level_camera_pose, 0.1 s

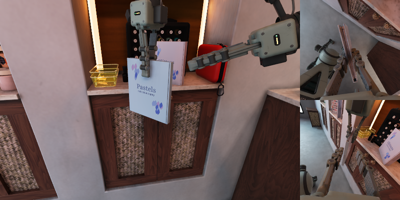R 119 53 357, -83 37 41, 44 0 90, 42. L -4 84 417, 0 100 0, 59 0 80, 13. Camera 195, 0 39 92, 100 0 0
R530513339417537541544500590042 L499521354500600500559500580013

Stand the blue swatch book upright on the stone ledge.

R527515340 L499521354500600500546500589000
